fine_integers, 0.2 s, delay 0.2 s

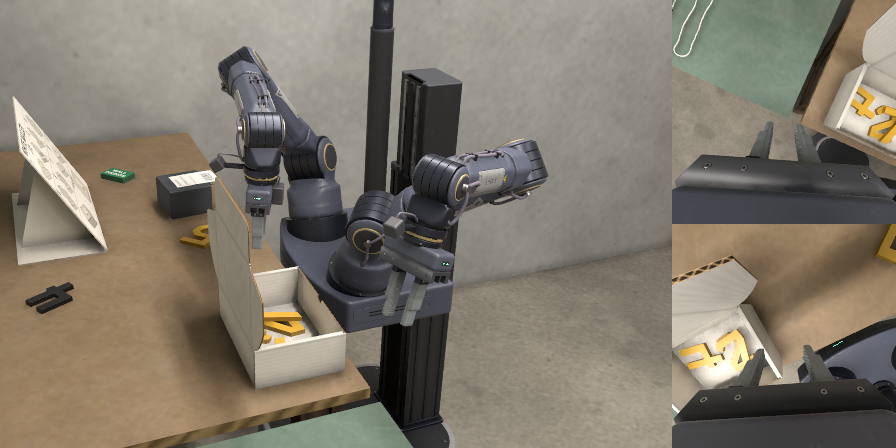R 315 193 143, 5 -3 -100, -38 -92 1, 55. L 205 604 180, 32 12 -94, 34 -94 0, 30. Base. Camera 708 1549 844, -34 -83 -43, -93 37 2
31457,19294,14332,30622,-6052,866,5465,20542,60443,18028,-29919,-5250,-5231,3042,0,0,0

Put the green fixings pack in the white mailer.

30383,6806,14804,30038,-7137,1610,6796,20545,60420,18066,-29899,-5245,-5233,3042,-18,16,0
